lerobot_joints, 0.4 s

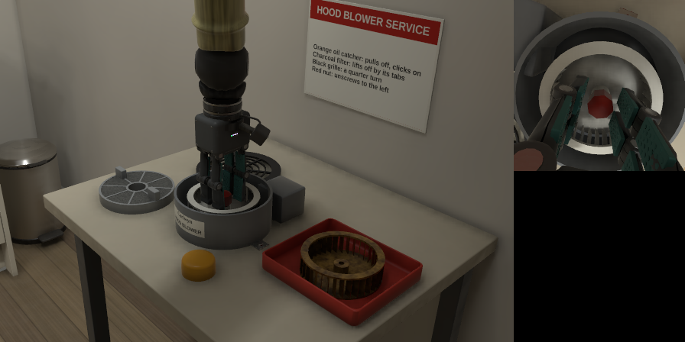R joints 112 2 7 98 151 16 132, 718 -171 63, 1 0 -100, -98 22 -1, 37. Torso joints 797. Camera 3 -684 532, 76 47 -44, 54 -84 2
{"j1.pos": 112.1, "j2.pos": 1.8, "j3.pos": 7.3, "j4.pos": 98.2, "j5.pos": 151.0, "j6.pos": 15.7, "j7.pos": 131.8, "grip.pos": 33, "t1.pos": 797.5}

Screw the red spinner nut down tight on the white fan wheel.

{"j1.pos": 112.0, "j2.pos": 3.6, "j3.pos": 9.0, "j4.pos": 98.3, "j5.pos": 144.3, "j6.pos": 16.7, "j7.pos": 131.4, "grip.pos": 33, "t1.pos": 796.5}
